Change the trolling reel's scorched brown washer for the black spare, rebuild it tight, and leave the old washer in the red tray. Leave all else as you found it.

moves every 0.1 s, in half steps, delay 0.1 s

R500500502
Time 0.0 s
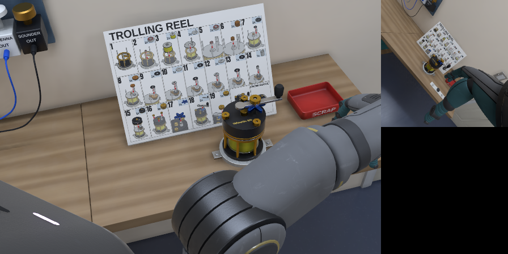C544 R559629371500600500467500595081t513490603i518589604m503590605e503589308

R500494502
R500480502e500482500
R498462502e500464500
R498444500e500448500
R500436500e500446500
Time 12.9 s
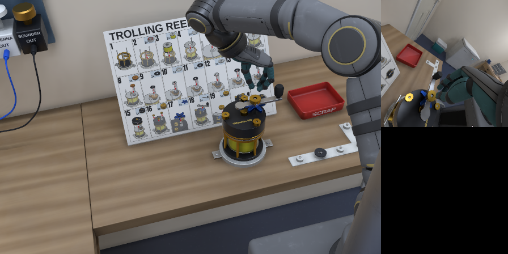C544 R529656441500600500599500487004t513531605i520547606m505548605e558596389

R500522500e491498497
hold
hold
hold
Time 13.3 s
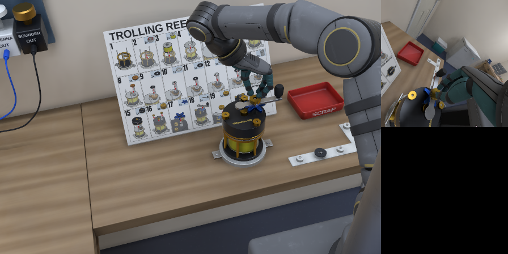C544 R528660441500600500599500487004t513531605i520547606m505548605e557596389

hold
R502502500
R502506500
R502510500
R502512502
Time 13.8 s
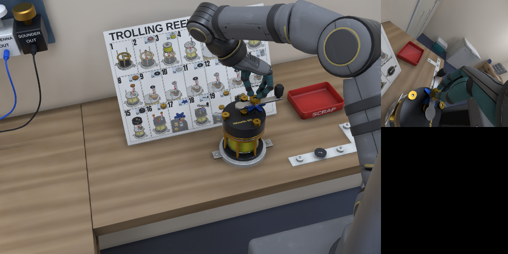C544 R529661441500600500599500487004t513531605i520547606m505548605e557596389

R500512500
R500512500
R502500500
Ri500501500
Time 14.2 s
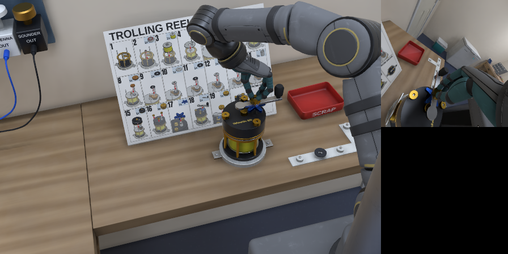C544 R529662441500600500599500487004t513531605i520547606m505548605e557596389

hold
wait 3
Rt499500499m500501500
Rt499493499i500506500m500506500
R502498500t499486499i501512500m500512500
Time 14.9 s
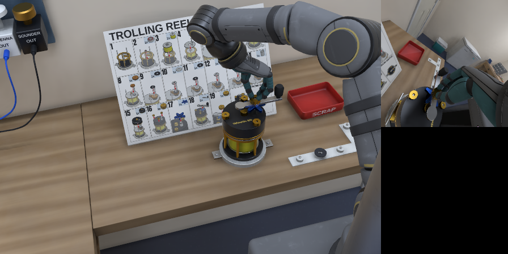C544 R529662441500600500599500487007t512530604i520548605m505549605e557596389

Rt500487500i501515499m500512500
Ri500511499
R500498502t501497501i500504500
hold
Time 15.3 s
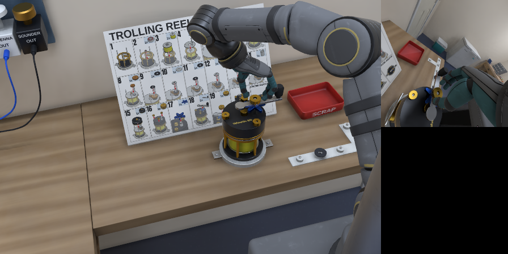C544 R529662441500600500599500487032t512517604i520562605m505561605e557596389

hold
Ri500499500
R502504500
R502508500
R502514500
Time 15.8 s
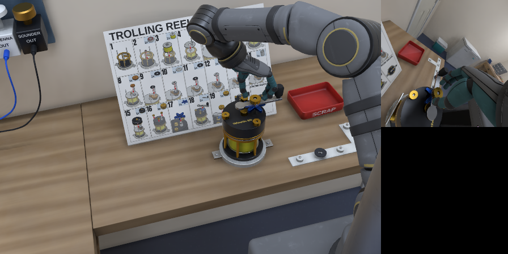C544 R529662441500600500599500487032t513517605i520561605m505561605e557596389

R502516500
R500514500
hold
hold
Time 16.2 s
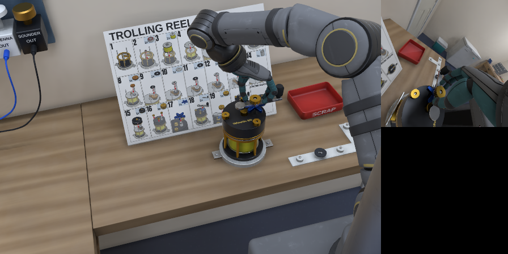C544 R528665441500600500599500487032t513517605i520561605m505561605e557597389

hold
Rt500503500i500499500m500499500
Rt500507500i500493500m500493500
Ri500489500m500489500
Rt500506500i500492500m500495500
Rt500502499i500499500m500499499
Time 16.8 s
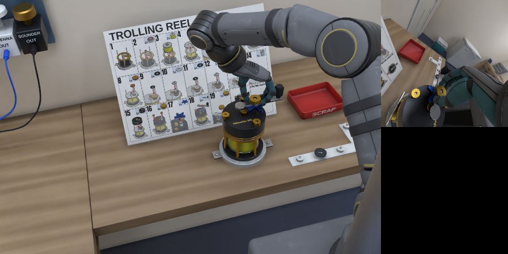C544 R528665441500600500599500487022t513522605i520556605m505556606e557597389

Rt500508498i499499499m500497498
Rt501514496i499496498m500494497
Rt501512497
R502498500500498500500i499494499
R502498502500470500500
R502498502500428500500
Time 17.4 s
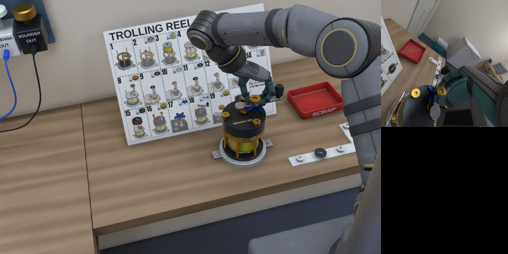C544 R528665441500600500599500488020t513523605i520555605m506556605e557596389

R502498502500390500500e541440449
R502498500500372500500
R502498500500368500500
R502498498500368500500t497512496m500494498
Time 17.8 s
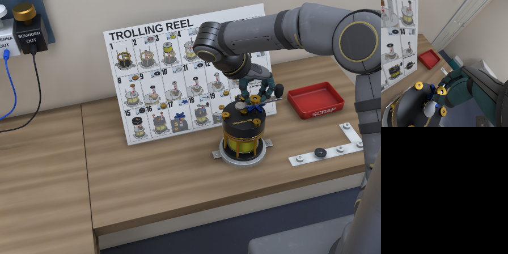C544 R528665441500600500588500547019t516523605i520554605m505555605e564586379

R502498498500368500500t496514496i499496498m500493498e550446414
R504498497500366500500t496515495i499495498
R504498499500368500500
R504500499498372500500m499492497e547480448
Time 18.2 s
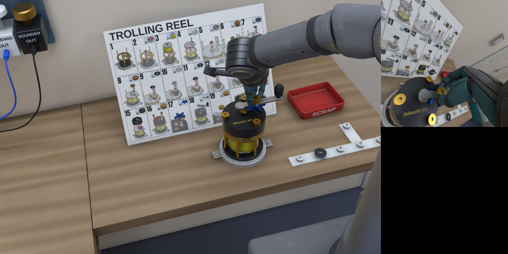C544 R528665441500600500540500592018t516524604i520554605m506555605e570579369

R504500499498378500500
R504500501500384502500t496514496i499494498e619534527
R505498503500386502500
R507496505501384504500
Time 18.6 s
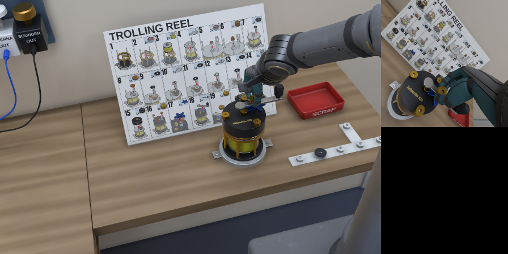C544 R528665440502600499468502595018t515525604i520554605m505556605e580578364

R507496507501380504500
R505496507499374504500
R505498507498370502500
R503498506498368502500t496515496e507650588
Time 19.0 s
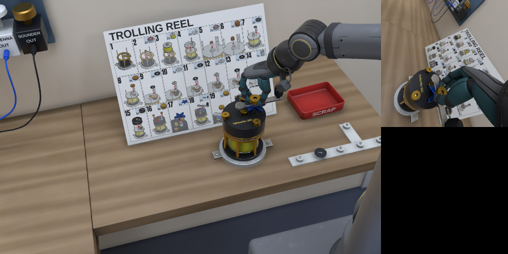C544 R528665440502600500415501553018t515524605i520554605m505556605e608601377

R503498506498366502500
R501498506496366503500t494515495
R501500506496366501500
R499500506496368501500e387538568
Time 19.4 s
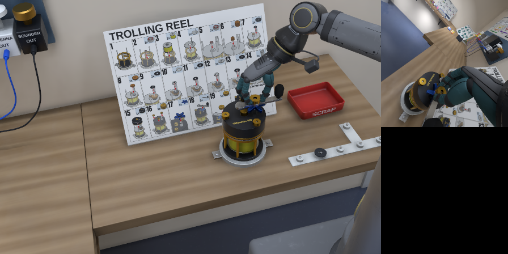C544 R529665440501600501405501469018t515524605i520554605m505556605e602624394

R499498504498396500500
Rt494512496i499494499
R498498502498506500500t497505499i500497500m500496499
R498498502498570500500t500499500i500500499m499500500
